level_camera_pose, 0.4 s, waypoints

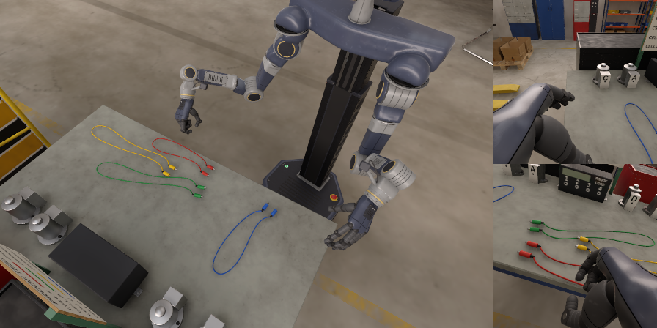R -217 937 825, 33 91 -24, -58 0 -81, 13, tips 18 27 106, 17 67 107, 6 44 74, -10 40 66, -21 39 60. L 260 801 334, -63 77 5, 25 14 96, 96, tips 15 12 123, 21 -106 124, 4 -106 125, -13 -107 122, -28 -104 102. Base. Camera 1838, 1 82 57, 100 -1 0
R446734456533591476442500419013t500500500i500500500m500500500r500500500l500500500 L565700334437577505525514596096t500500500i500500500m500500500r500500500l500500500 B500500500

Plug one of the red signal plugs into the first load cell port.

B509520583
